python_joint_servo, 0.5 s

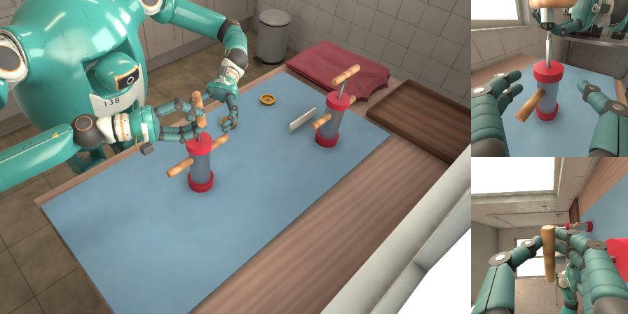R joints 52 70 -42 132 9 -23 -109, 494 -71 1146, 68 73 0, 0 -1 -100, 14, tips 0 -17 145, 12 14 146, -12 14 146. L joints 42 55 -32 119 -79 31 -125, 446 25 1048, 28 -94 -19, -96 -28 -1, 84, tips 0 51 145, 12 -50 147, -12 -49 147. Torso joints 478. Base. Camera 893 -536 1683, -36 57 -73, 82 57 4
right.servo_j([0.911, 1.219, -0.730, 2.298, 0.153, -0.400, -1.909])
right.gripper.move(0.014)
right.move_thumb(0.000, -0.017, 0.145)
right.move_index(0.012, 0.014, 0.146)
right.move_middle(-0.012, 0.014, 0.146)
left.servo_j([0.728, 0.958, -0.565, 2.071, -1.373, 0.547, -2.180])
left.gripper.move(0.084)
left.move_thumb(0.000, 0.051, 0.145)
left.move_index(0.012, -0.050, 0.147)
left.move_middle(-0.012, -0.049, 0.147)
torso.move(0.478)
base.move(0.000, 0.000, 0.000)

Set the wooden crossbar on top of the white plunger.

right.servo_j([0.827, 1.173, -0.694, 2.305, 0.066, -0.389, -1.916])
right.gripper.move(0.000)
right.move_thumb(0.000, 0.007, 0.133)
right.move_index(0.012, -0.005, 0.138)
right.move_middle(-0.012, -0.006, 0.137)
left.servo_j([0.815, 0.886, -0.651, 2.019, -1.484, 0.522, -2.090])
left.move_thumb(0.000, 0.052, 0.145)
left.move_middle(-0.012, -0.050, 0.147)
